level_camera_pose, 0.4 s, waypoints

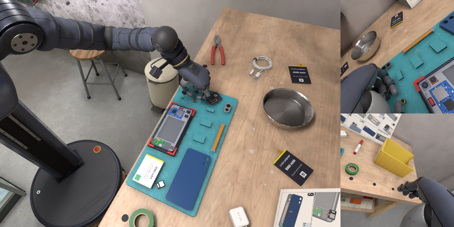R -369 336 111, 0 100 0, 66 0 -75, 96, tips 15 -12 123, 21 106 124, 4 106 125, -13 107 122, -28 104 102. L 50 585 451, 0 100 0, -90 0 43, 4, tips 18 -32 106, 18 -60 107, 6 -43 74, -10 -40 65, -21 -39 59. Base. Camera 616, -5 83 55, 100 6 0
R408584278500600500566500425096t500500500i500500500m500500500r500500500l500500500 L513646363500600500410500543004t500500500i500500500m500500500r500500500l500500500 B500500500

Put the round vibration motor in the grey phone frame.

L513647363500600500410500543003t500498500i500499500r500500501
